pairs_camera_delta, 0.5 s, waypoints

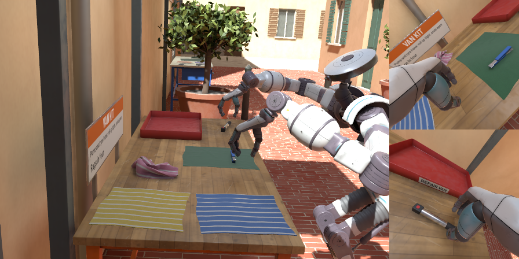R 214 -97 2449, -4 96 26, -96 -11 26, 55, tips 21 21 153, 30 96 155, 6 96 155. L 212 92 1621, -5 97 25, 96 11 -24, 40, tips 21 -28 153, 30 -88 154, 6 -88 154. Base. Camera 1459, 4 -97 -26

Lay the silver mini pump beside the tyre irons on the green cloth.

R: position x=-1 y=+25 z=+39 rotation rx=+0.1 ry=+0.0 rz=+0.1 thumb thumb_x=+0 thumb_y=+0 thumb_z=+0 index index_x=+0 index_y=-1 index_z=+0 middle middle_x=+0 middle_y=-1 middle_z=+0 | L: position x=+0 y=+0 z=+0 thumb thumb_x=+0 thumb_y=+0 thumb_z=+0 index index_x=+0 index_y=+1 index_z=+0 middle middle_x=+0 middle_y=+0 middle_z=+0 | base forward=+0 left=+0 turn_left=+0.0
